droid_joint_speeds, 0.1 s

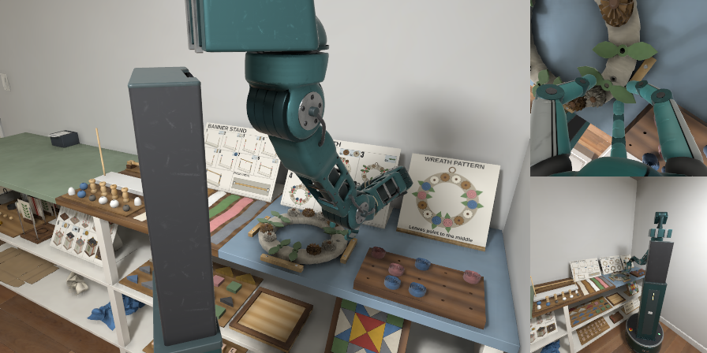R joints -28 33 62 56 -107 85, 412 319 938, -19 19 -96, 68 -68 -27, 45, tips 0 -46 153, 20 11 156, -20 11 156. Torso joints 781. Base. Camera -127 -572 1535, 27 89 -38, 96 -29 0

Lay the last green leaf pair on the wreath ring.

[-0.12, -0.13, 0.25, -0.27, 0.12, 0.10, 0.80, 0.000, 0.000, 0.000, 0.000, 0.000, 0.000, 0.000, 0.000, 0.000, 0.000, 0.000, 0.000, 0.00]
